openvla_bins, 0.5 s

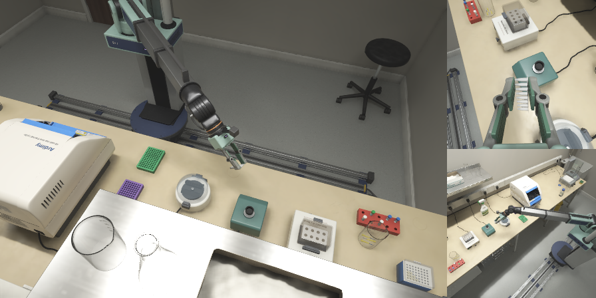R 55 49 1058, 56 80 24, -65 59 -48, 20. Base. Camera 1101, 1 -62 -79

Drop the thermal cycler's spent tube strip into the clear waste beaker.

128 128 128 128 128 128 46 128 146 128
